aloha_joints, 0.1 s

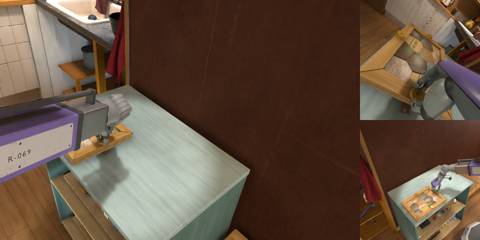R joints -34 73 85 37 -60 -76, 472 410 48, -1 -1 -100, -9 100 -1, 19, tips 15 29 121, 24 63 122, 6 64 122, -8 30 74, -17 31 65. Torso joints 696. Base. Camera 274 -362 719, 46 67 -58, 86 -50 10
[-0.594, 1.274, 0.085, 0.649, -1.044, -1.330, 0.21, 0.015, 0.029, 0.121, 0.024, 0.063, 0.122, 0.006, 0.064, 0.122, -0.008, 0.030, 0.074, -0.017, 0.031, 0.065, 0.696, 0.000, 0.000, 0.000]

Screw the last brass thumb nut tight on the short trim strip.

[-0.661, 1.249, 0.040, 0.439, -0.713, -0.741, 0.04, 0.018, 0.058, 0.108, 0.022, 0.049, 0.118, 0.005, 0.048, 0.115, -0.008, 0.029, 0.071, -0.016, 0.030, 0.061, 0.696, 0.000, 0.000, 0.000]
